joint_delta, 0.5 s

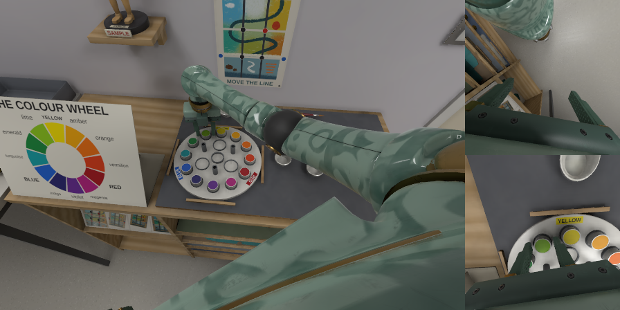R joints 54 9 -33 48 65 -109 -101, 579 -201 865, 0 0 -100, -44 -90 0, 42. L joints -24 14 -5 108 36 -86 43, 223 275 705, 10 -2 -99, -16 99 -4, 110. Torso joints 401. Base. Head -30 55. Camera 108 -36 1427, 50 -29 -82, -50 -87 0

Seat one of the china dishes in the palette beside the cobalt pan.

R373619554827637291602500 L500500500499501500500500 B500500500 E501500
